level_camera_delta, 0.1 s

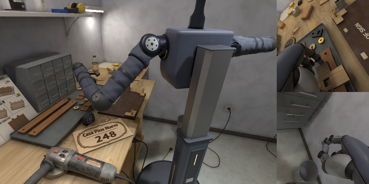R 574 449 1295, 0 100 0, -46 0 89, 0, tips 33 78 94, 29 109 122, 5 40 64, -10 38 59, -22 37 54. L -293 476 938, 0 100 0, -19 0 -98, 39, tips 15 -10 124, 15 -83 125, 6 -45 63, -10 -42 56, -22 -41 51. Base. Camera 586, 2 45 90, 100 -4 0

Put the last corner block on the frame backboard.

R500500500t500500500i500500500r500500500l500501500 L542505475500504499485t500487499i501511499m500500500r500500500l501501501 B500500500
